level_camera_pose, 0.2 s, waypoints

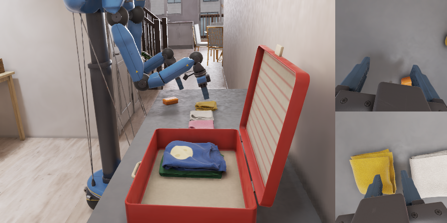R 199 478 1648, 25 97 5, -8 7 -99, 40. L 64 478 1915, 33 94 9, 5 8 -100, 84. Base. Camera 574, -1 32 95, 100 4 0
R550619662525597505492507401040 L516619729533594509505508400084 B500500500

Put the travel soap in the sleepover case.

L511622723527596509517505402084
